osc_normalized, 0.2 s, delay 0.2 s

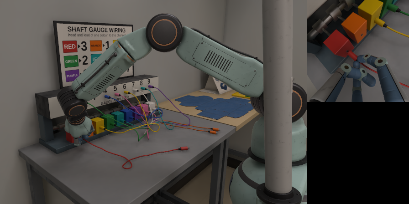R 593 257 903, 50 -40 -77, -87 -25 -43, 14, tips 0 28 100, 9 2 143, -8 0 143. Base. Camera -174 737 1295, 62 -74 -27, -77 -64 1

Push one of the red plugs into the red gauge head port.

[0.042, 0.000, 0.005, 0.000, 0.000, 0.000, 1.00, 0.000, 0.000, 0.000, 0.000, 0.000, 0.000, 0.000, 0.000, 0.000, 0.000, 0.000, 0.000]
